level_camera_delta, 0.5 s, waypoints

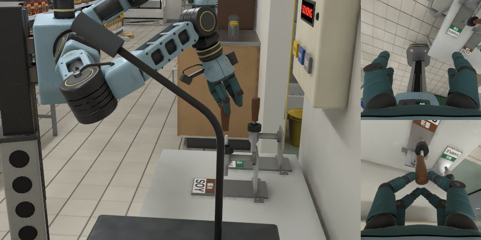R 126 317 1074, 39 91 11, -26 0 97, 16, tips 19 -15 129, 19 18 131, -19 5 130, -19 -4 130. L 71 191 1446, 0 100 0, 26 0 -96, 112, tips 19 66 131, 19 -66 131, -19 -66 131, -19 66 131. Base. Camera 548, 0 32 95, 100 0 0

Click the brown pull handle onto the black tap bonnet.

R506504504502500500485t500526486i500458470m500460466r500540466 L500500500500500500500 B500500500
